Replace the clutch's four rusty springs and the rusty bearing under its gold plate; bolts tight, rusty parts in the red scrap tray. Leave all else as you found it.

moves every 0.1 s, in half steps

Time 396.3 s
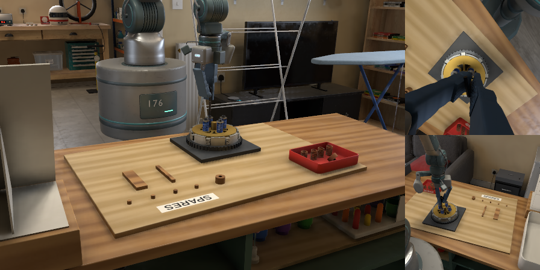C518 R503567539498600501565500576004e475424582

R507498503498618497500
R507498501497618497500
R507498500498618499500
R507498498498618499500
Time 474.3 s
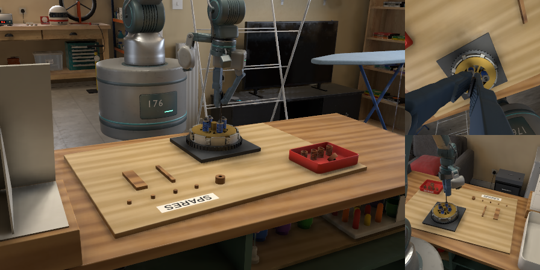C518 R511567520497600507404495526004e480432571

R494496508484500494500
R496498507488500495500
hold
hold
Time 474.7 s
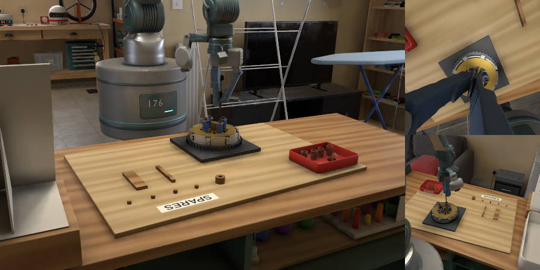C518 R511567521501600500404501526003e478429574

R495498503502528501500
R493498506500560500500
R493498509500586500500
R492498511500602500500
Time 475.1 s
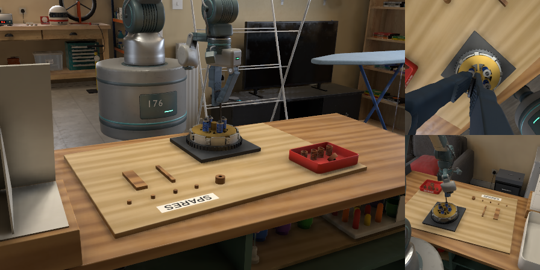C518 R510567522500600499428501569003e478429575

R493498511503608500500
R495498512503610500500
R498498512503612499500
R500498513501614498500
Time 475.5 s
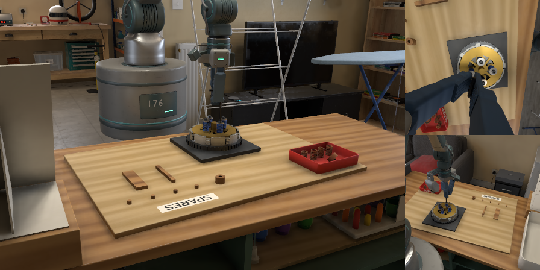C518 R509567524500600499504501600003e477428576

R503498510500612498500
R505498509502612498500
R507498508501612497500
R507498507501610497500
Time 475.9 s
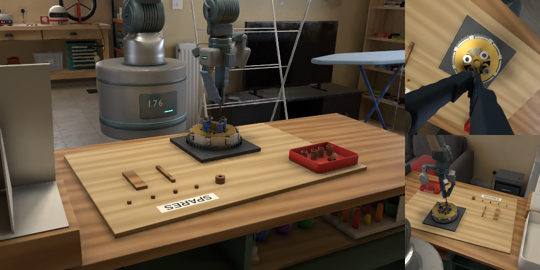C518 R510567526499600500577501563003e478428576

R508498503500610497500
R509498501499612497500
R509498499498612499500
R509498497498610500500
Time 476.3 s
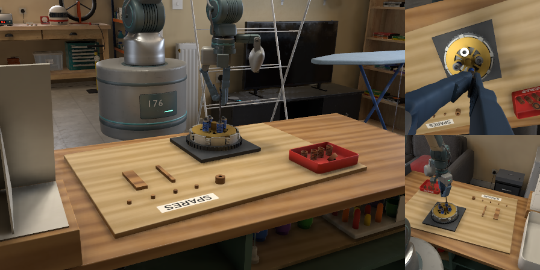C518 R512567526499600501599501485003e479429576

R506498496498602498500
R505498495498590499500
R503498496497572499500
R499498498497556499500
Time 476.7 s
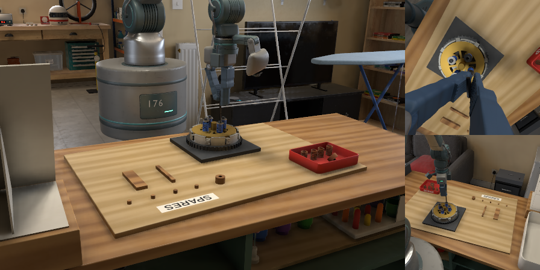C518 R514567525500600500572500430004e480429576

R499498498500548500500
R499498499500546500500
R498498499500548500500
R498498499500548500500
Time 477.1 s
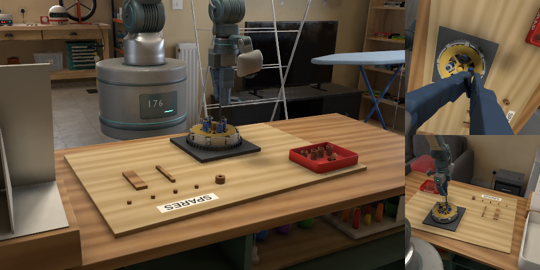C518 R514567524500600500543500410004e480429576

R498498499500544500500
R498498499500540500500
R498498499500526500500
hold
